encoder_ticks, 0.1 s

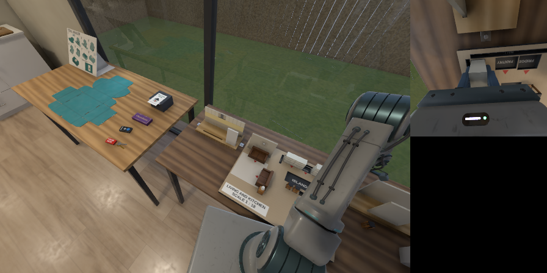R joints 19 53 -26 96 35 39 42, 493 -324 45, 0 0 -100, -96 26 0, 32. Torso joints 552. Base. Camera -4 172 777, 60 19 -78, 30 -95 0
2259,2653,1754,3145,2441,2487,2527,32,552,0,0,2048

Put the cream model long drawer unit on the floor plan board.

2264,2661,1759,3144,2445,2481,2523,20,552,0,0,2048
